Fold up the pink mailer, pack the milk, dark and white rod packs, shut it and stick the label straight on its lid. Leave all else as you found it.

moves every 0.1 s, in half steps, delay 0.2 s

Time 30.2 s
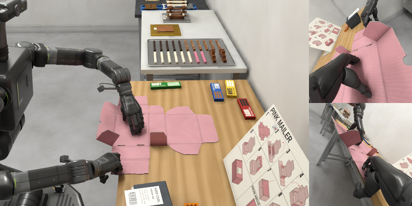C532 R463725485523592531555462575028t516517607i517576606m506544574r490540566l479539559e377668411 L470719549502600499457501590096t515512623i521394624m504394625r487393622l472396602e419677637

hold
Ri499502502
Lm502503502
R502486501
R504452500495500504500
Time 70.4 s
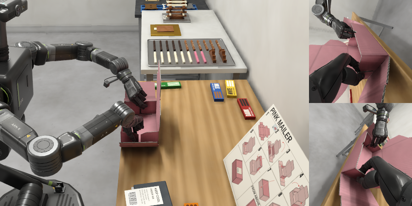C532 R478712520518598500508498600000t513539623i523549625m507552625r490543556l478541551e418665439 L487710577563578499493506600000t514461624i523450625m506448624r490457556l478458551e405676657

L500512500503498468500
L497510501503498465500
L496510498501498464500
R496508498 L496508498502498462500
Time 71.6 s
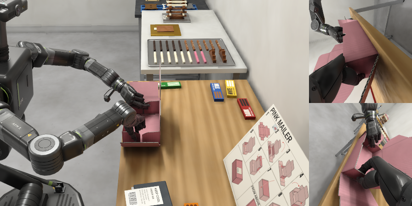C532 R479712520518598500509498600000t514539623i524549625m506552625r490543556l478541551e418665439 L489710576589545502494507600000t516461624i523451625m506448625r490457556l478458551e396689659

R499506497t500501500i501500500m501500500
R499502497t500499500i500501500m501501500
Rt500499500i500502500m501502500
R499498497t500499499i500503500m500503500
R498498499t500498499i500503500m500503500
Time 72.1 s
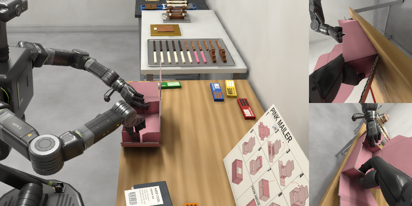C532 R479712520518598500509499600000t513537624i525551626m507553625r490543556l478541551e418665439 L489711576589545502494507600000t517461624i523451625m506448625r490457556l478458551e396689659

Rt501492500i499513500m500509500r500498504l500499503 Lt511464480i492526485
Rt501491501i499514500m500510500r500499503
Rt501494501i499510500r500498507l501498506
Rr500500504 L501510503501500494500
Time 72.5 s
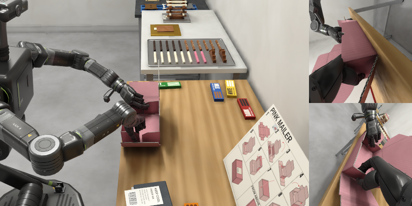C532 R479712519518598500509499600016t514530624i524561625m507562625r490542559l478541553e418665439 L488710576589545503494507600000t516461624i524451625m506448625r490457556l478458551e395690659

Rr500500504l500500503
Rr500500502l500500502
Rr500500502
Rl501500502
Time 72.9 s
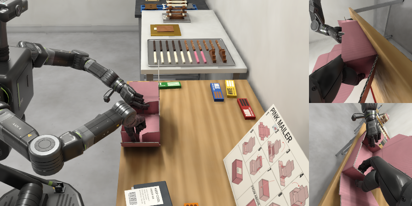C532 R479712519518598500509499600022t515528624i524565625m507565625r490541564l478539559e418665439 L488710576589545502494507600000t516461624i524451625m506448625r490457556l478458551e395689659

Rr500499501
R500500500r500499501
Rr500499501
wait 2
R497472501
R495446502e501472498
R495426502e500462496
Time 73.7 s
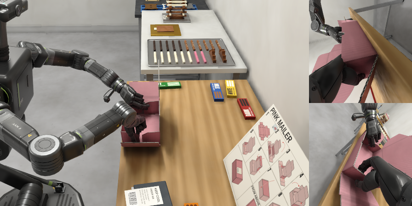C532 R479711519518598500509499600022t515528624i524565625m507565625r490540566l479540559e418665439 L488710576589545502494507600000t516461624i524451625m506448625r490457556l478458551e395689659

R491428500500502500500 Lt510464480
R487424491504506502500
R481420476508514506500
R471420460512522511500
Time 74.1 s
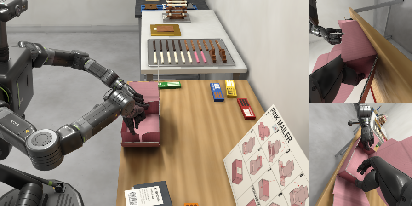C532 R477695519517598500512497599022t515528624i524565625m507565625r490540566l479540559e418658438 L488710576589545502494507600000t516461624i524451625m506448625r490457556l478458551e395689659

R466426445514528512500
R460428438516530513500e445476446
R461434432516530513500e437480444
R466446419515530510500e432484446
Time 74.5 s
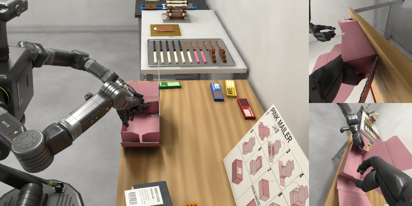C532 R471683510511599506527491596022t515528624i524565625m507565625r490540566l479540559e409654429 L488710576589545502494507600000t516461624i524451625m506448625r490457556l478458551e395689659

R473466406511526508500
R480486397509522505500
R486500393506516501500 Lt509464480
R489508392503514499500
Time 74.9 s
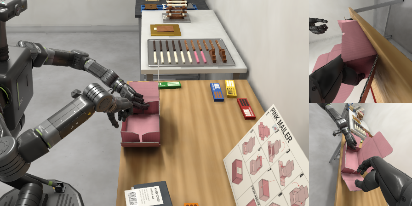C532 R466675493508599513545485588022t515528624i524565625m507565625r490540566l479540559e395652418 L488710576590544502494507600000t516461624i524451625m506448625r490457556l478458551e395689659

R491510398501514498500 L501510503
R493506433
R495502470500504500500
hold
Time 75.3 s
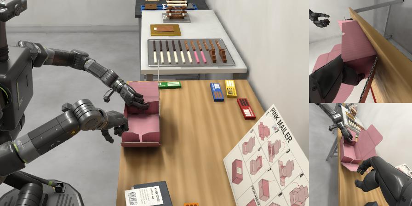C532 R464677474510598515552482583022t515528624i524565625m507565625r490540566l479540559e383654412 L488710576590544502494507600000t516461624i524451625m506448625r490457556l478458551e395689659

hold
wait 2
R500498504
hold
hold
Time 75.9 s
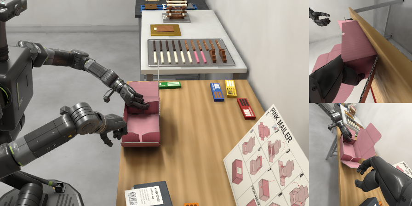C532 R464677473510598514552483583022t515528624i524565625m507565625r490540566l479540559e383654412 L488710576590544502494507600000t516461624i524451625m506448625r490457556l478458551e395689659

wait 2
Rt500496501i500506501m500502501r500500501 Lt508464481
Rt500484503i500519503m499513503r500499514l501498506
Rt500470501i498529501m499525502r498511540l501500525
Rt501467498i497533497m498529501r495541553l497523546
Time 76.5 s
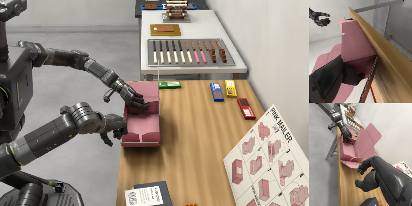C532 R464677473510598514552483583032t514523626i524572627m507569626r490539569l479539561e383654412 L488710576590545502494507600000t515462624i524451625m505448625r490457556l478458551e395689659

Rt501475496m498527498r496565540l491557539
Ri499512497m498518498r499549517l492562517
Rm499510498r502530500l496539499
Rr501512498l500517493
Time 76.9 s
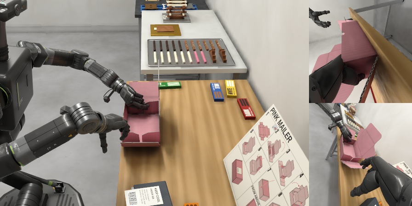C532 R464677473510598514552483583096t515491624i521604625m505600627r486588624l473575610e383654412 L488710576590544502494507600000t515462624i524451625m505448625r490457556l478458551e395689659

Rl500507497
hold
Rl500502499
hold
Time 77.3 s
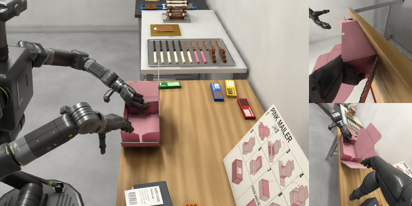C532 R464677473510598514552483583096t515488623i521606624m504607625r487607622l471604602e383654412 L488710576590544502494507600000t515462624i524451625m505448625r490457556l478458551e395689659

hold
hold
hold
hold
hold
hold
hold
hold
hold
hold
hold
hold
hold
hold
hold
hold
hold
hold
Lt507464480
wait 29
R502512501501500498500t500510501i500490501m500494500r500494500l500496502
R503528499503500499500t500516501i500485501m500489500r500489500l501492504
R504538497503500499500t500515501i500486501m500488500r500488500l501492504
R505538496504502497500t500513500i500488500m500488500r500488500
R505538498504502497500t500512500i500488500m500488500r500488500l500494503
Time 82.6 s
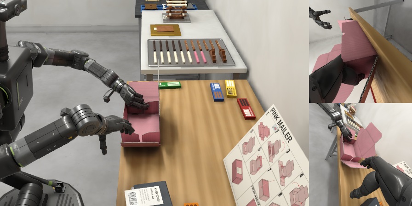C532 R465681473510598516552482583081t515500624i521594625m504599625r487599622l472599605e382656412 L488710576590544502494507600000t515461624i524451625m505448625r490457556l478458551e395689659

R504538502t500507500i500490500m500488500r500488500l500490503
R505538507504500497500t500506500i500495500m500490500r500494500l500488502
R504538509i500498500m500495500r500495500l500492501
R506536510t500503500i500498500m500500499r500497500l500495500
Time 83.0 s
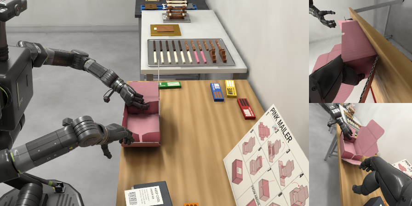C532 R466689473512598518553479582053t515512624i521580625m504582625r487583622l473586609e381658411 L488710576590544502494507600000t515461624i524451625m505448625r490457556l478458551e395689659

R505534512501500498500t500513498i500492499m500498499r500497500l500498500e502504501
R507532517504500497500t500502500i500498500m500499500e506500501
R504526522t500497500i500502500e508502502
R504516531504500497500
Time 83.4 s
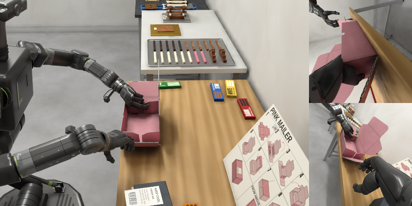C532 R467696475512597519552477582042t515520624i521575625m504580625r487581622l473582609e381659411 L488710576590544502494507600000t515461624i524451625m505448625r490457556l478458551e395689659

R505504537504500497500
R504502540505500496500
R504500540506498497500
R511498535514490491500
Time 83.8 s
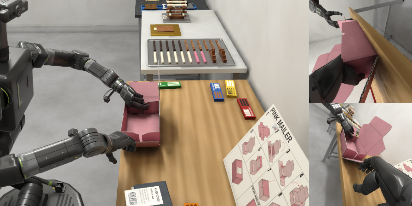C532 R468699481514597522552474581049t515514624i521579625m504580625r487580622l473582609e384660412 L488710576589545502494507600000t515461624i524451625m505448625r490457556l478458551e396690659

R518492530522482489500
R525486534526478485500
R526480545526478485500
R526480557524476488500
